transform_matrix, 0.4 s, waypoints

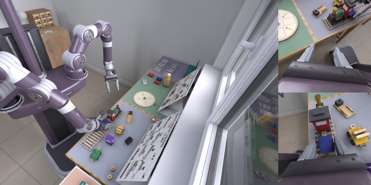R 333 181 30, -15 70 -70, 98 21 0, 62. L 153 410 75, 62 -29 -73, -43 -90 0, 64. Base. Camera 848 -166 891, -44 59 -68, 74 67 9
right matrix: -0.144 0.978 -0.149 0.333 0.680 0.207 0.703 0.181 0.719 0.000 -0.695 0.030; gripper: 0.062
left matrix: 0.656 -0.431 0.619 0.153 -0.317 -0.902 -0.292 0.410 0.684 -0.005 -0.729 0.075; gripper: 0.064
base: 0.000 0.000 0.000

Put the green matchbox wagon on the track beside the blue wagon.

right matrix: -0.146 0.978 -0.149 0.333 0.680 0.208 0.703 0.182 0.718 0.001 -0.696 0.033
left matrix: 0.654 -0.441 0.615 0.153 -0.324 -0.898 -0.298 0.409 0.683 -0.004 -0.730 0.075
